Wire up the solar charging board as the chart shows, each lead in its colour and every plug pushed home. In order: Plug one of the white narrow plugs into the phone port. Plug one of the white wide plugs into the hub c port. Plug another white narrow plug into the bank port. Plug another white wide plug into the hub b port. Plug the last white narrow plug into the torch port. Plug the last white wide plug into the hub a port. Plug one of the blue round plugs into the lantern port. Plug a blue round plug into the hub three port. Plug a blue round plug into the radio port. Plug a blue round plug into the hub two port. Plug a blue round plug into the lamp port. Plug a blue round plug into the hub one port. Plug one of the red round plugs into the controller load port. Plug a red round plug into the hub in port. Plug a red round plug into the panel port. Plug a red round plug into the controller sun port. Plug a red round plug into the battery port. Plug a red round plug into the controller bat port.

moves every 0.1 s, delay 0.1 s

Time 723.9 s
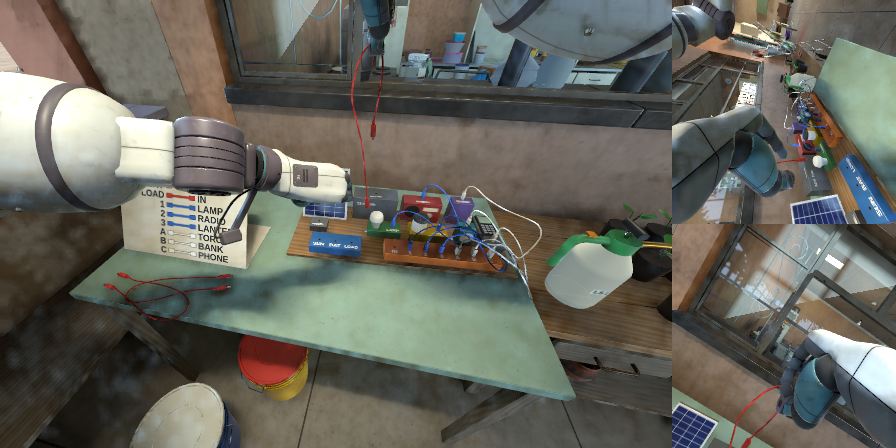C542 R516510380508585552513447584000t524548634i528564636m509556579e615511295 L497575354513569571401512506011t521464653i523419655m509446593e352518294

R500506494 L525529522500496500500e528516532
R499505497e501502500 L514526529501496499500e520515522
R499502499e501498499 L506521529e512514515
Re501499499 L502516526501499500500e508511507
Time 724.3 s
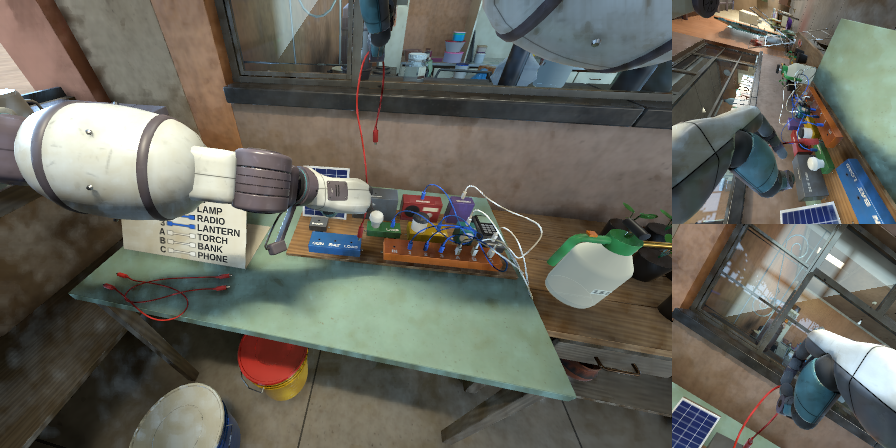C542 R516513378508585552513447584000t524548634i528564636m509556579e616512295 L506587362509569572401512501011t521464653i523419655m509446593e364525307

L501514520e505508506
L501507512500500500500
hold
L499501500
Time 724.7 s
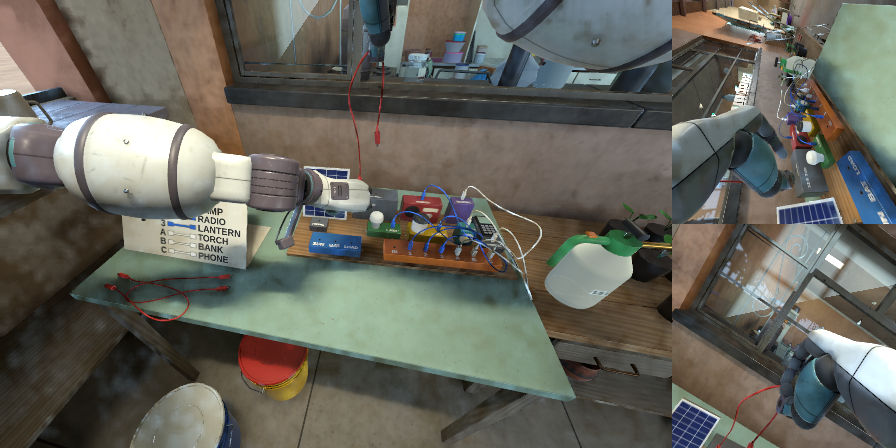C542 R516513378508585552513448584000t524548634i528564636m509556579e616512294 L507592369509569572401512500011t521464653i523419655m509446593e367528310

hold
hold
hold
hold
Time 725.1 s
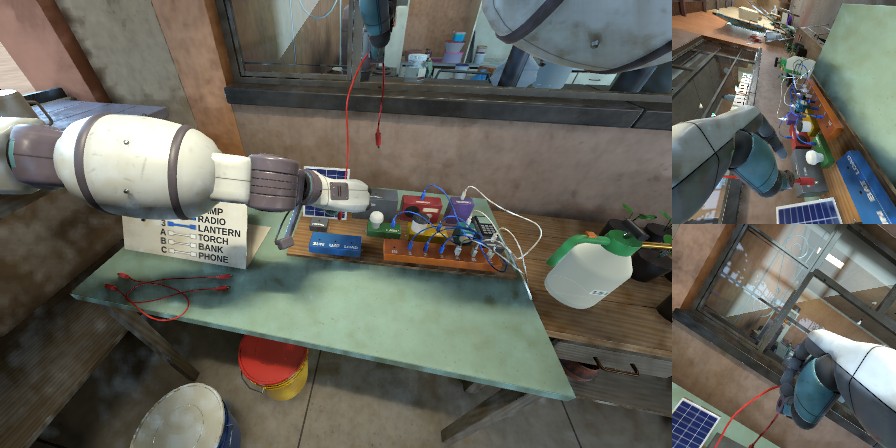C542 R516513378508585552513448584000t524548634i528564636m509556579e616512295 L507591369509569572401512500011t521464653i523419655m509446593e367528310

hold
hold
hold
hold
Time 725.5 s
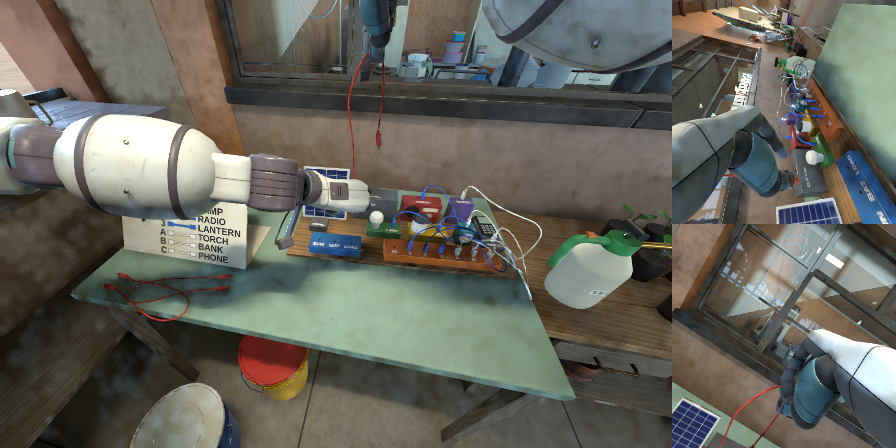C542 R516513378508585552513448584000t524548634i528564636m509556579e616512295 L507591369509569572401512500011t521464653i523419655m509446593e367528310

hold
hold
hold
hold
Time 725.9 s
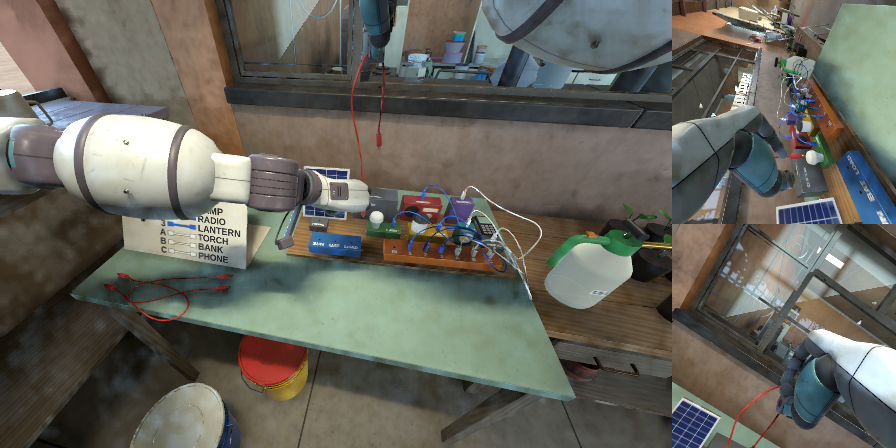C542 R516513378508585552513448584000t524548634i528564636m509556579e616512295 L507591369509569572401512500011t521464653i523419655m509446593e367528310

hold
hold
hold
hold
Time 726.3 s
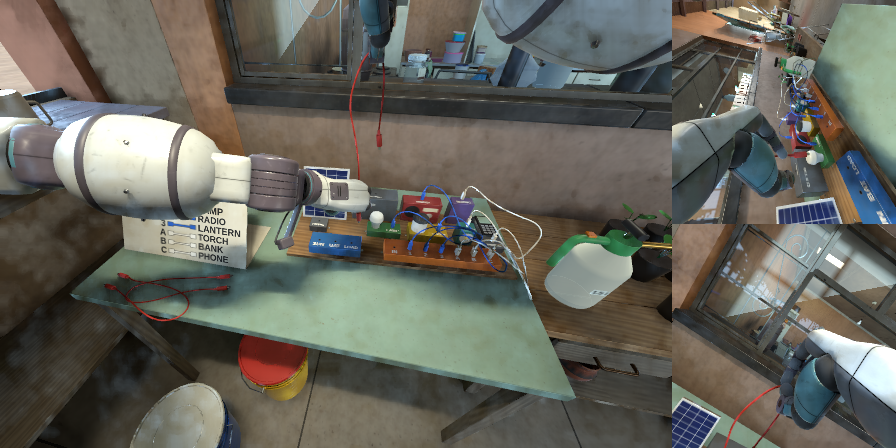C542 R516513378508585552513448584000t524548634i528564636m509556579e616512295 L507591369509569572401512500011t521464653i523419655m509446593e367528310

hold
hold
hold
hold
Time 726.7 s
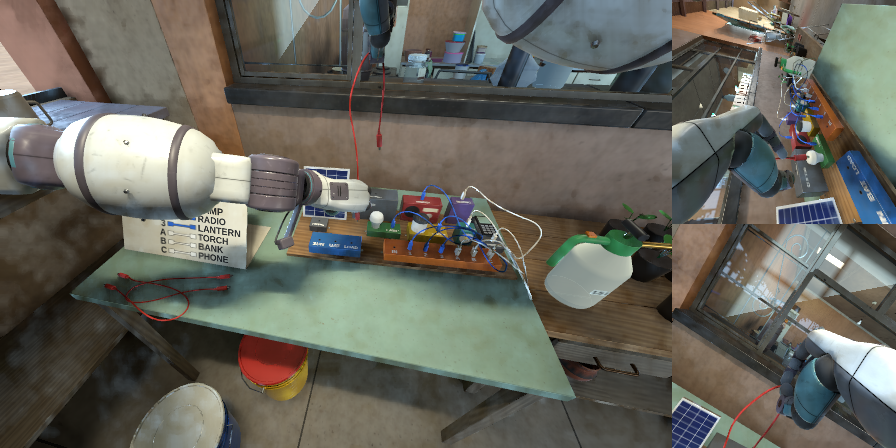C542 R516513378508585552513448584000t524548634i528564636m509556579e616512295 L507591369509569572401512500011t521464653i523419655m509446593e367528310

hold
hold
hold
hold
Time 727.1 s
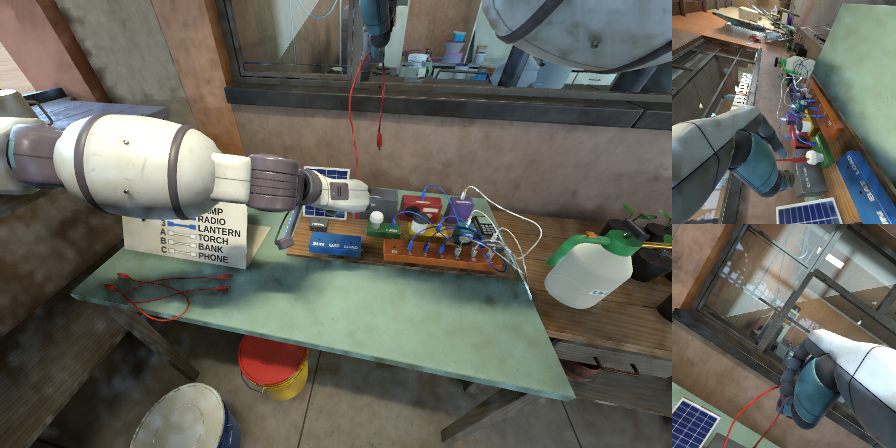C542 R516513378508585552513448584000t524548634i528564636m509556579e616512295 L507591369509569572401512500011t521464653i523419655m509446593e367528310

hold
hold
hold
hold
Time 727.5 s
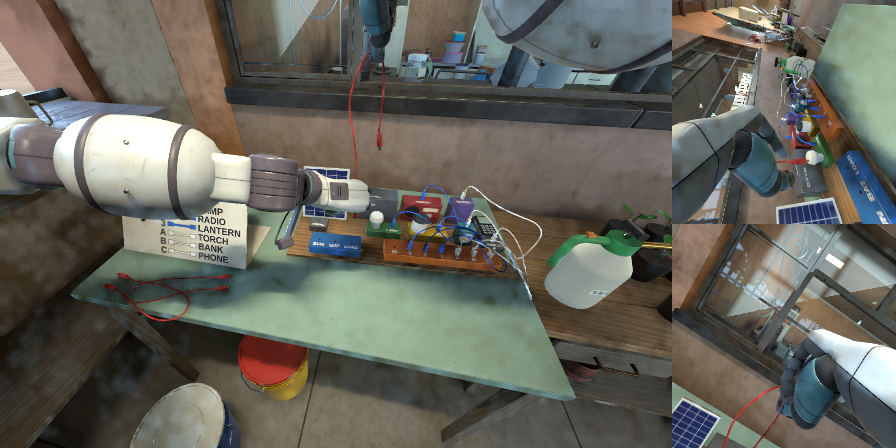C542 R516513378508585552513448584000t524548634i528564636m509556579e616512295 L507591369509569572401512500011t521464653i523419655m509446593e367528310

hold
hold
hold
hold
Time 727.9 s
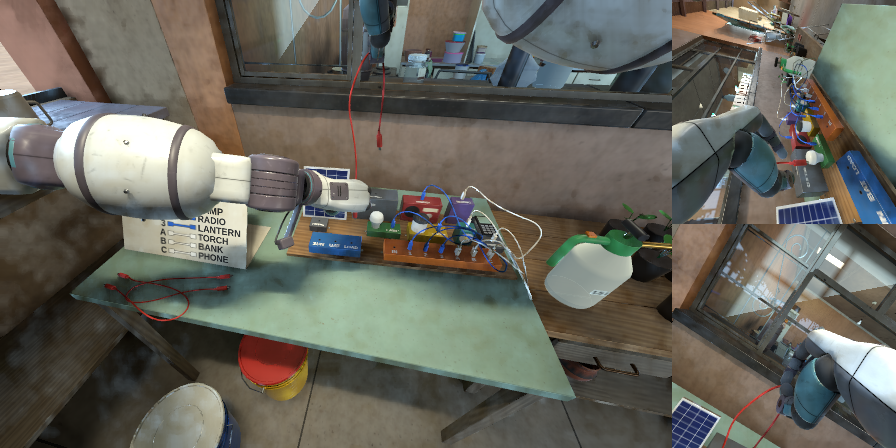C542 R516513378508585552513448584000t524548634i528564636m509556579e616512295 L507591369509569572401512500011t521464653i523419655m509446593e367528310

hold
hold
hold
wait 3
L504503502501500499500
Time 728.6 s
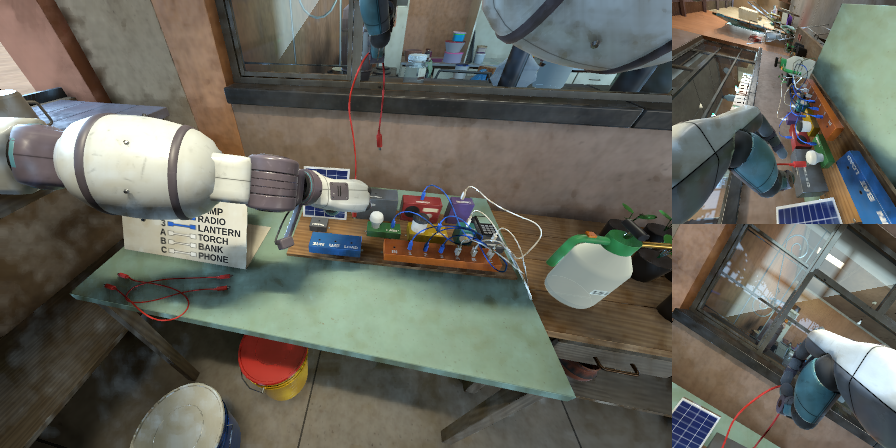C542 R516513378508585552513448584000t524548634i528564636m509556579e616512295 L507591369509569572401512500011t521464653i523419655m509446593e367528310

L508505505501500498500
L509508507502500497500
L507507508502500497500
L504508508502500498500
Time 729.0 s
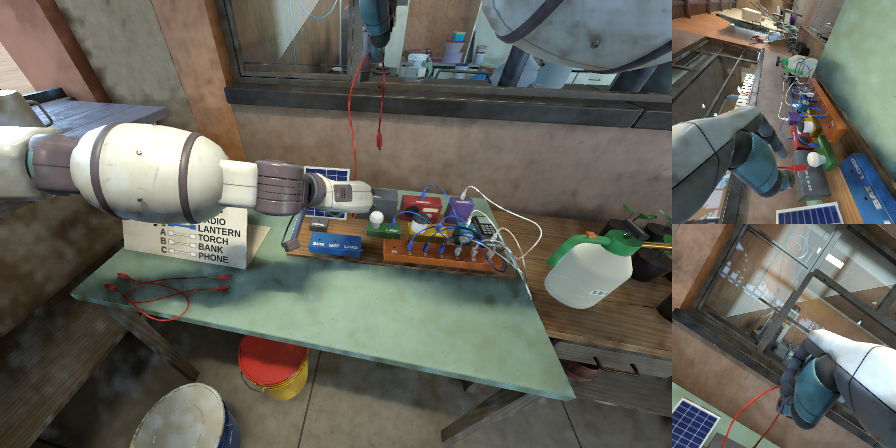C542 R516513378508585552513448584000t524548634i528564636m509556579e616511295 L510594371511567573401515500011t521464653i523419655m509446593e368531312

L502506507502500498500
L501506506
L500505505501500499500
L500502503501500499500
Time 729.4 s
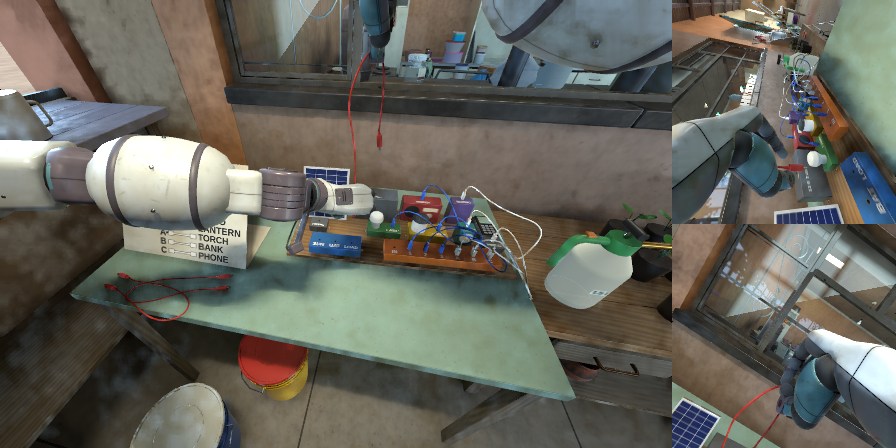C542 R516513378508585552513448584000t524548634i528564636m509556579e616512295 L511596374512566575402517501011t521464653i523419655m509446593e369536312

L500502501
hold
hold
hold
L499499501
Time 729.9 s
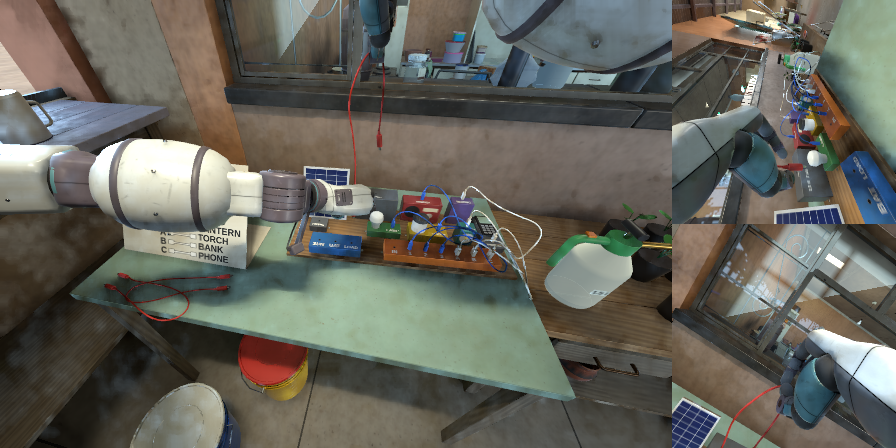C542 R516513378508585552513448584000t524548634i528564636m509556579e616512295 L511597375512565575402518501011t521464653i523419655m509446593e369538312

L497500503
hold
hold
hold
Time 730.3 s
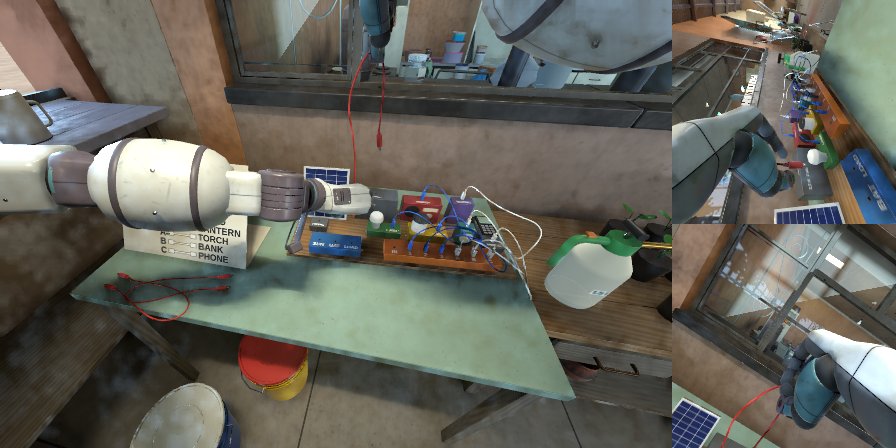C542 R516513378508585552513448584000t524548634i528564636m509556579e616512295 L510597376512565575402518501011t521464653i523419655m509446593e368538312

hold
hold
L500499501
L499499501
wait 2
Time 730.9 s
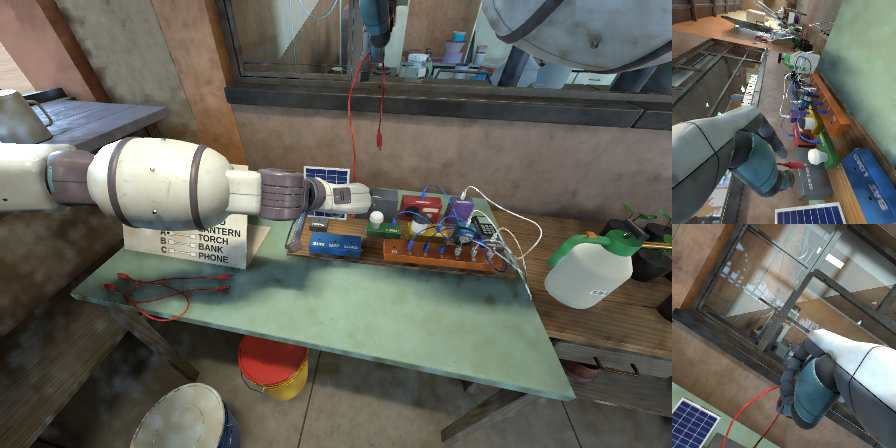C542 R516513378508585552513448584000t524548634i528564636m509556579e616512295 L510596376512565575402518501011t521464653i523419655m509446593e368538312

hold
Lt500497500i500503500
Lt500495500i500504500
Li500504500
Lt500496500i500504500
Lt500496500i500504500
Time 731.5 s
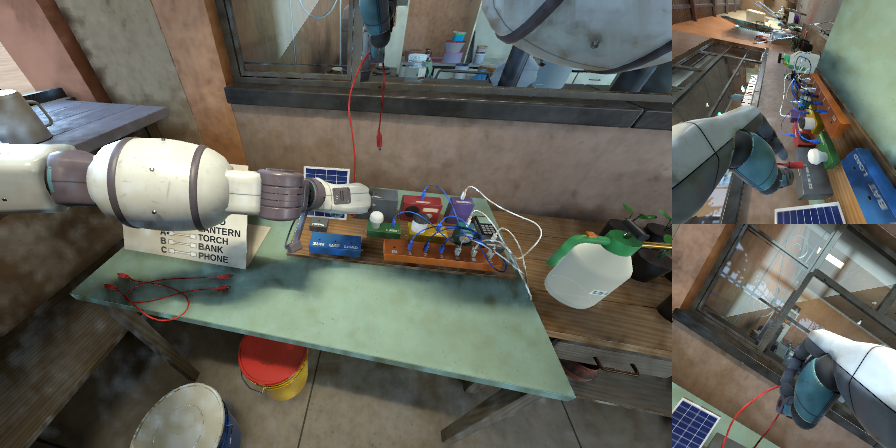C542 R516513378508585552513448584000t524548634i528564636m509556579e616512295 L510596376512565575402518501005t521460653i524423655m509446593e368538312

Lt500496500i501504500
Lt500496500i501504500
Lt500498499i500503499
Lt500499500i500501500
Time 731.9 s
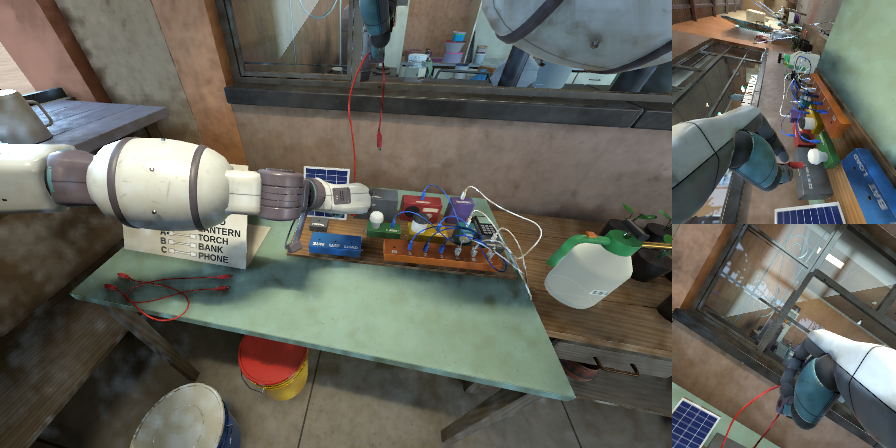C542 R516513378508585552513448584000t524548634i528564636m509556579e616512295 L510596376512565575402518501000t522454653i524429654m509446593e368538312

hold
Lt500496499i500503499m500500499
Lt499500500i500500501m499500500
Lt500499500i500501500
Lt500497499i500504499m500500499
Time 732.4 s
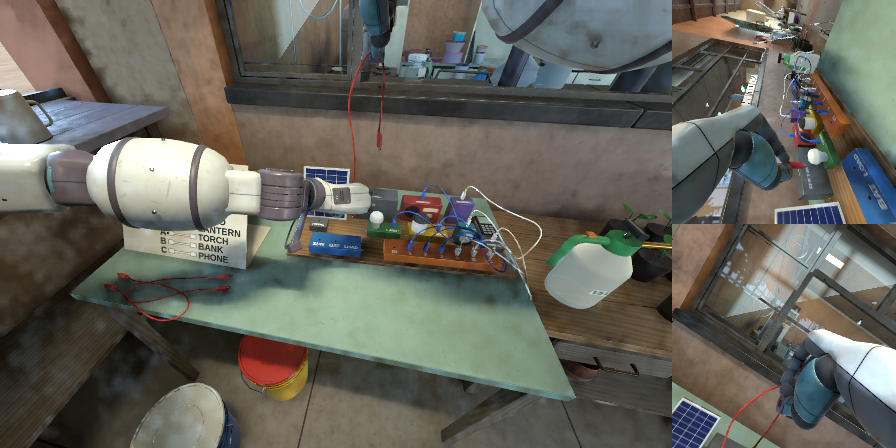C542 R516513378508585552513448584000t524548634i528564636m509556579e616512295 L510596376512565575402518501000t522453653i524429654m509446592e368538312

Lt500501500i500501500m500500501
hold
Lt500502501
hold
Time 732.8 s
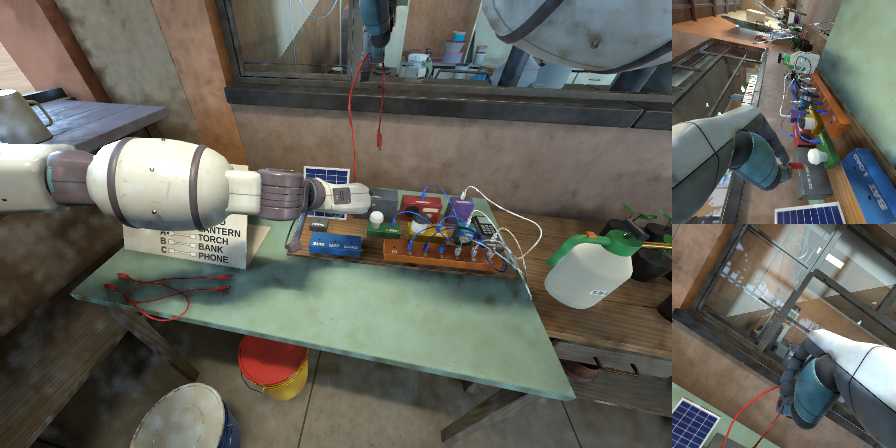C542 R516513378508585552513448584000t524548634i528564636m509556579e616512295 L510596376512565575402518501000t521454653i524430655m508446593e368538312

hold
Lt500499500
hold
hold
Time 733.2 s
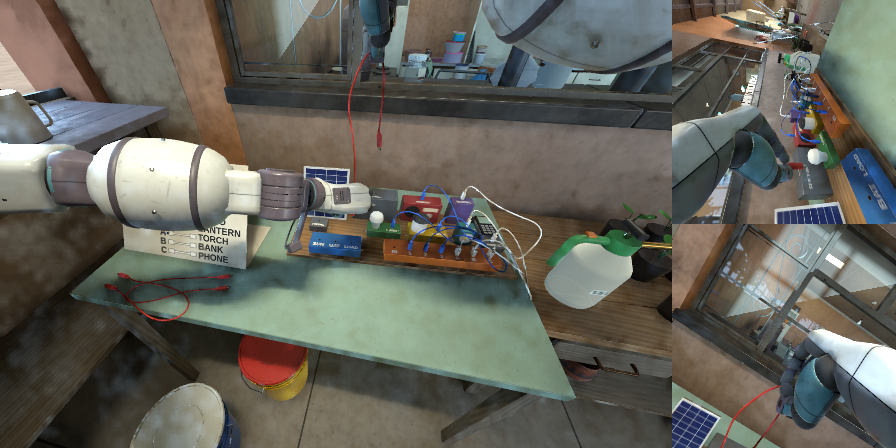C542 R516513378508585552513448584000t524548634i528564636m509556579e616512295 L510596376512565575402518501000t521455653i524430655m508446593e368538312

Lt500496500i500504500
Lt500495500i501505500
Lt500496500
Lt501495498i501506498m500500499
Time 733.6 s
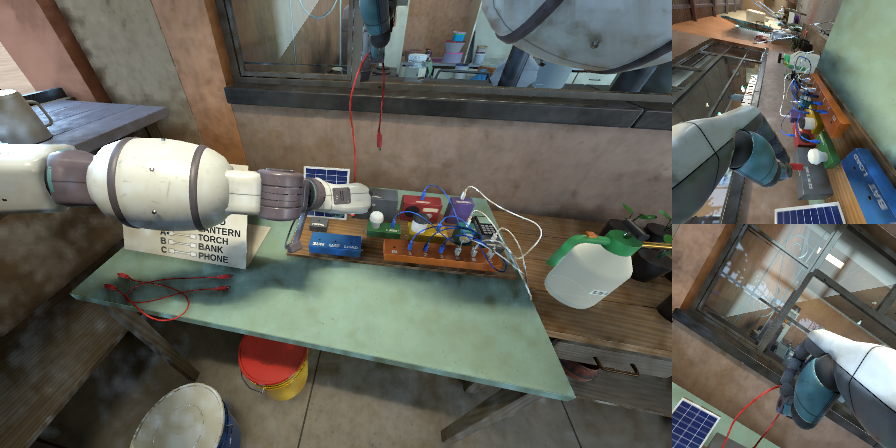C542 R516513378508585552513448584000t524548634i528564636m509556579e616512295 L510596376512565575402518501000t521451654i525433656m508446593e368538312

Lt501492497i501509497m500500496
Lt501491497i501509497
Lm501500496
Lm501500496
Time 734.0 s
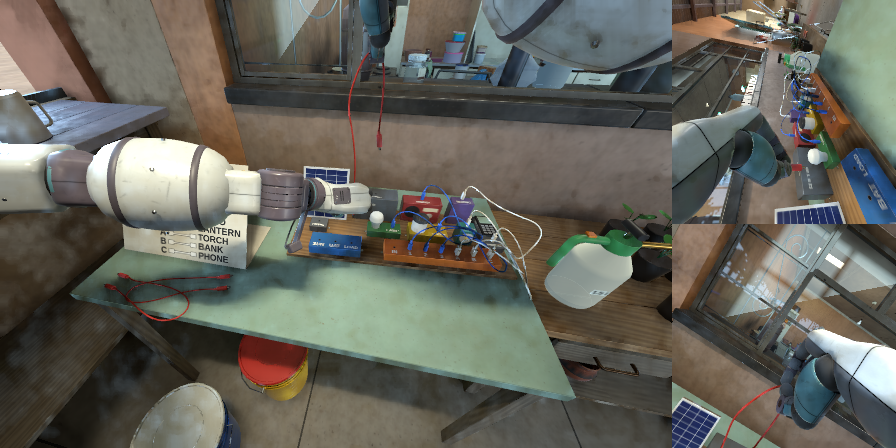C542 R516513378508585552513448584000t524548634i528564636m509556579e616512295 L510596376512565575402518501000t521449653i525436655m508446590e368538312

Lt501491497i501508497m500500496
Lt501492498m500500496
Lm500500496
Lm500500496
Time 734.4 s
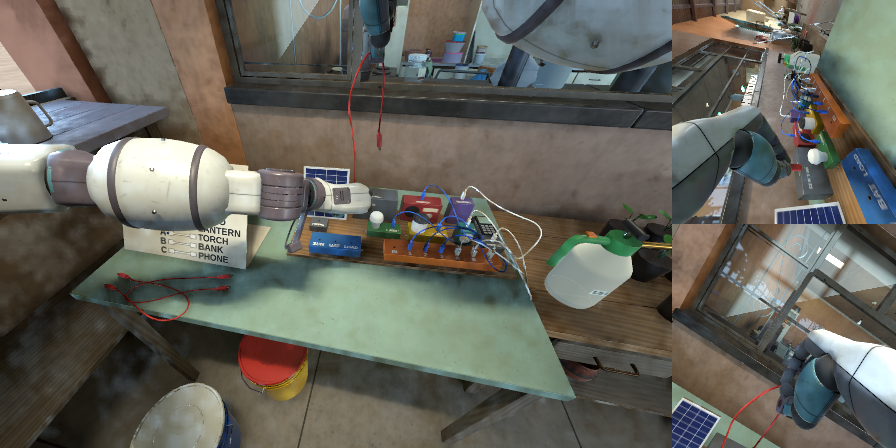C542 R516513378508585552513448584000t524548634i528564636m509556579e616512295 L510596376512565575402518501000t520449653i525435655m509446585e368538312

Lm500500496
Lt502494498i501507498m500500499
Lt502502499i500499499m500500504
Lt501512500i498486501m500500508
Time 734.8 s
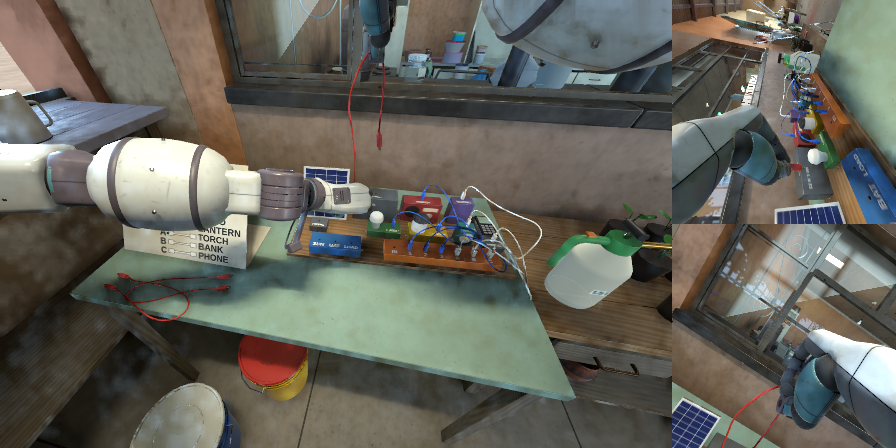C542 R516513378508585552513448584000t524548634i528564636m509556579e616512295 L510596376512565575402518501000t520449653i525434655m509446581e368538312

Lt501515500i498485500m500500508
Lm500499508
Lm500500504
Lm500500503
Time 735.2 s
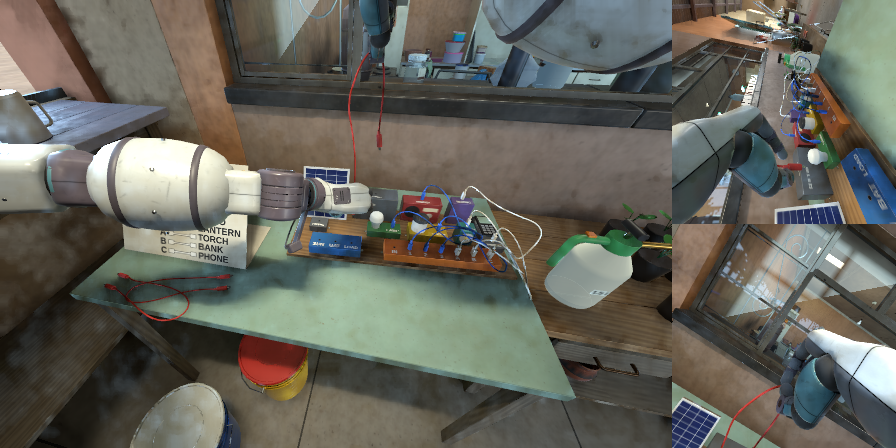C542 R516513378508585552513448584000t524548634i528564636m509556579e616512295 L510596376512565575402518501011t521464653i523420655m509446592e368538312

hold
hold
hold
hold
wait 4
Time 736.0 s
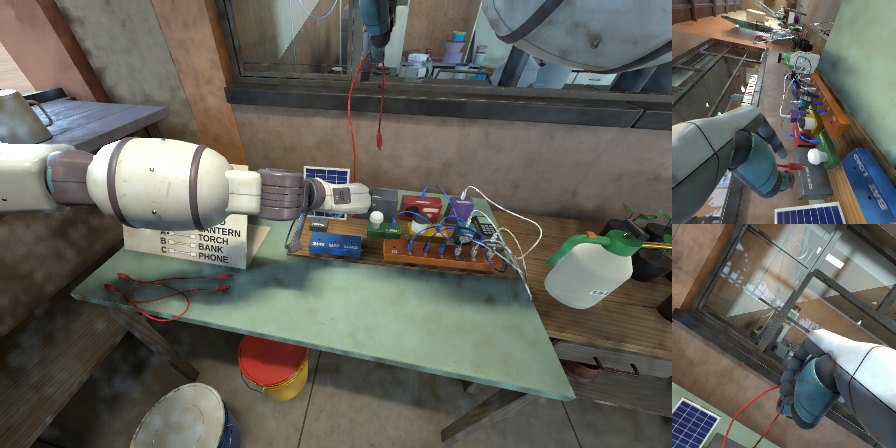C542 R516513378508585552513448584000t524548634i528564636m509556579e616512295 L510596376512565575402518501012t521464653i523419655m509446593e368538312

hold
L500500503
L500500505
L500500506
L500501504
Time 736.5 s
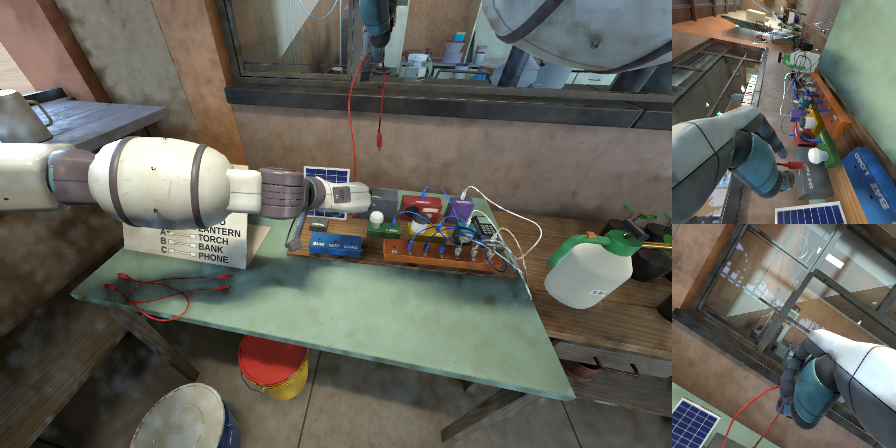C542 R516513378508585552513448584000t524548634i528564636m509556579e616512295 L510596377512565575402518501012t521464653i523419655m509446593e369537312

L500500502
L500500501
hold
hold
hold
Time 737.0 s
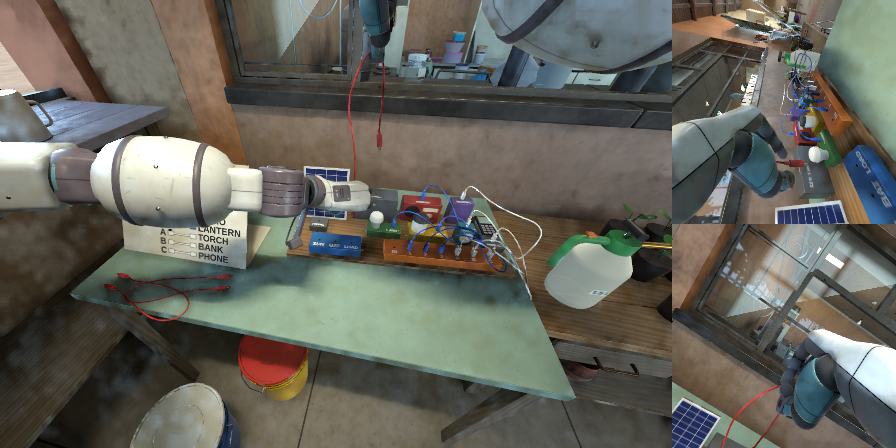C542 R516513378508585552513448584000t524548634i528564636m509556579e616512295 L510597378512565575402518501012t521464653i523419655m509446593e369537312

L500500499
L500500498
hold
hold
hold
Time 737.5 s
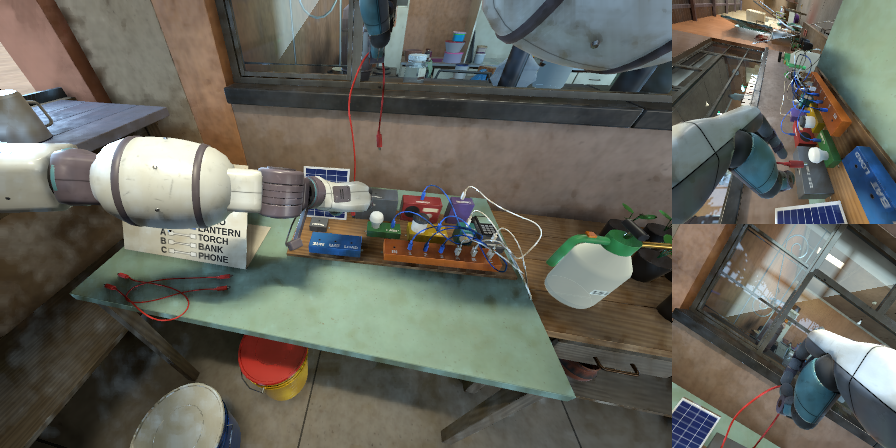C542 R516513378508585552513448584000t524548634i528564636m509556579e616512295 L510597378512565575402518501012t521464653i523419655m509446593e369537312

L500500501t500497500i500505500
Lt500495500i501506500
Li501506500
Lt500496500i501506500
Lt500497500i500505500
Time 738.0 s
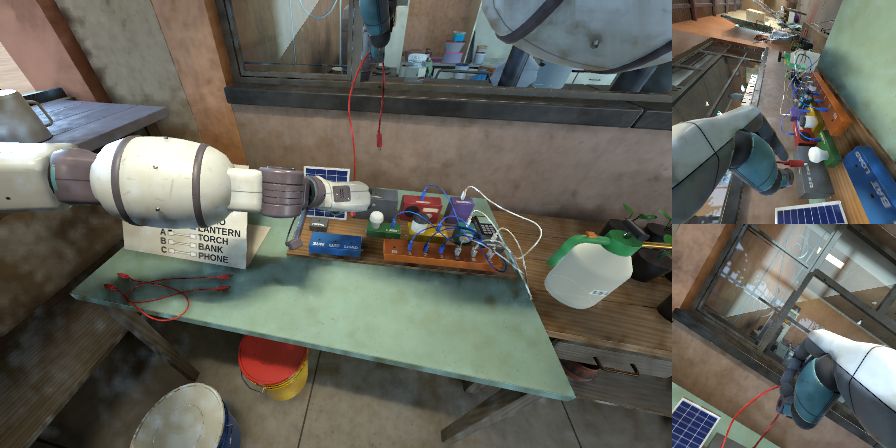C542 R516513378508585552513448584000t524548634i528564636m509556579e616512295 L510597378512565575402518501004t521460653i524425655m509446593e369537312

Lt500497501i500504500
Lt500496500
Lt500499500i500502500
Lt500497500i500500499
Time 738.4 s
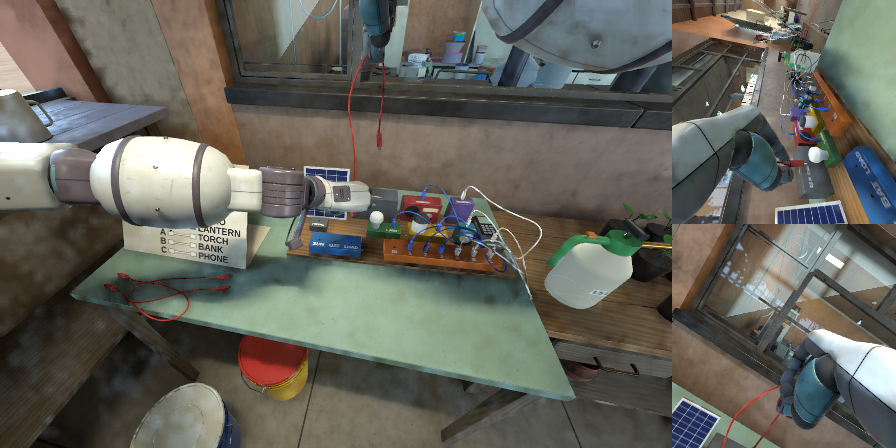C542 R516513378508585552513448584000t524548634i528564636m509556579e616512295 L510597378512565575402518501000t521456653i524430655m509446593e369537312

hold
Li500499500
hold
hold
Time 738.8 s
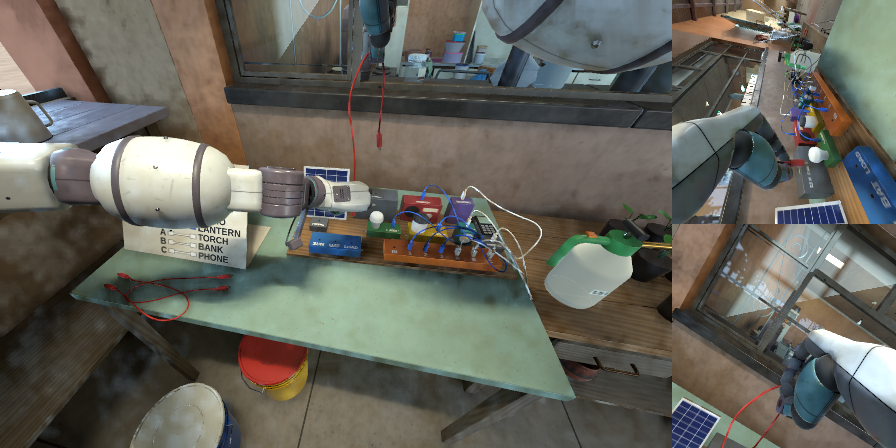C542 R516513378508585552513448584000t524548634i528564636m509556579e616512295 L510597378512565575402518501000t522454654i524429655m509446593e369537312

Lt500497500i500502500
Lt500494500i501505500
Li501506500
Lt500496499i501504499
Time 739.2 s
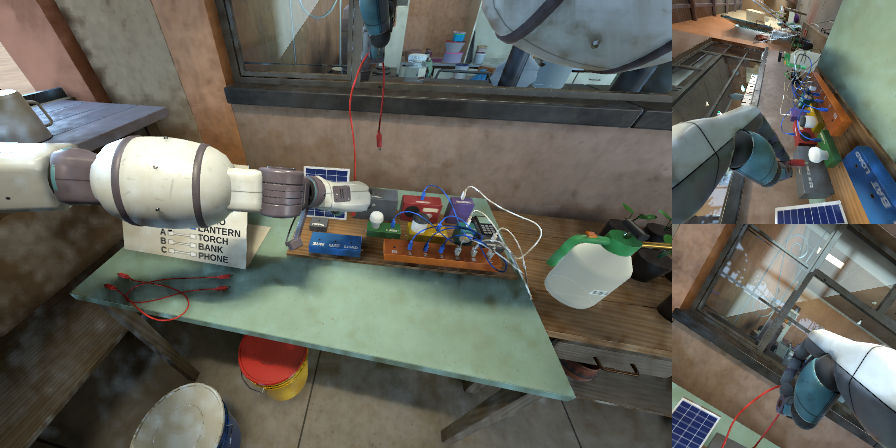C542 R516513378508585552513448584000t524548634i528564636m509556579e616512295 L510597378512565575402518501000t521452654i525430656m509446593e369537312

Lt500490497i501510497m500500497
Lt501487496i502513496m500501496
Lt501485496
Lt502484496i502511497m500500496
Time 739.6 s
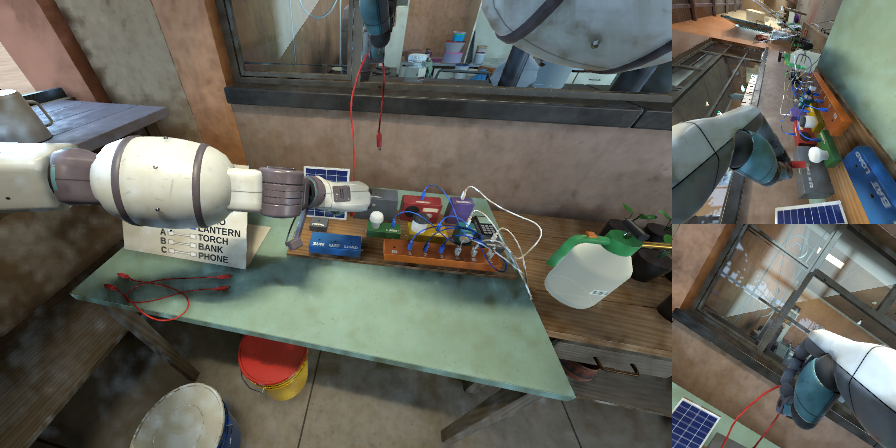C542 R516513378508585552513448584000t524548634i528564636m509556579e616512295 L510597378512565575402518501000t521454655i525435655m509446590e369537312

Lm500500496
Lt502483496m500500496
Lm500500496
Li501512496m500500496
